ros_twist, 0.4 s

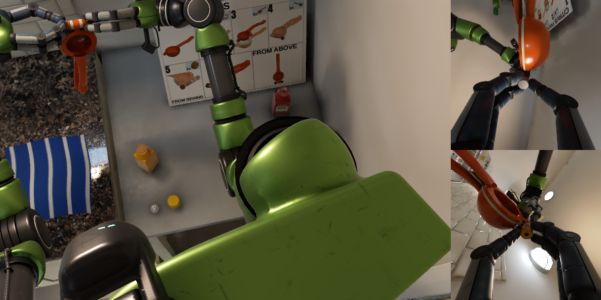R 637 -197 488, 28 92 28, -74 2 67, 15, tips 0 -17 146, 12 16 147, -12 15 147. L 655 -138 507, -33 -91 -26, 94 -33 -5, 4, tips 0 11 144, 12 -12 146, -12 -9 146. Base. Camera 8 -57 1347, 26 -20 -94, -61 -79 0

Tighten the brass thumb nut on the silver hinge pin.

right_twist: {linear: {x: -0.001, y: -0.006, z: -0.003}, angular: {x: -0.49, y: -1.54, z: -0.48}}
right_gripper: {position: 0.021}
right_thumb: {thumb_x: 0.000, thumb_y: -0.004, thumb_z: 0.000}
right_index: {index_x: 0.000, index_y: 0.001, index_z: 0.000}
right_middle: {middle_x: 0.000, middle_y: 0.004, middle_z: 0.000}
left_twist: {linear: {x: 0.000, y: 0.002, z: -0.002}, angular: {x: 0.45, y: 1.40, z: 0.43}}
left_gripper: {position: 0.000}
left_thumb: {thumb_x: 0.000, thumb_y: 0.000, thumb_z: 0.000}
left_index: {index_x: 0.000, index_y: 0.000, index_z: 0.000}
left_middle: {middle_x: 0.000, middle_y: 0.000, middle_z: 0.000}
cmd_vel: {linear: {x: 0.000, y: 0.000}, angular: {z: 0.000}}
